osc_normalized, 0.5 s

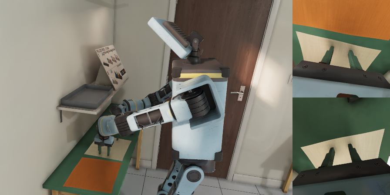R 453 -230 17, 0 6 -100, -100 5 0, 43. L 464 -39 15, 0 -9 -100, 100 -5 1, 46. Base. Camera 128 1070 804, 9 -94 -33, -99 -12 9

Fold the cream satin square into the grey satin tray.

[0.001, 0.001, -0.043, 0.000, 0.000, 0.000, 0.21, -0.006, -0.007, -0.036, 0.000, 0.000, 0.000, 0.17, 0.000, 0.000, 0.000]
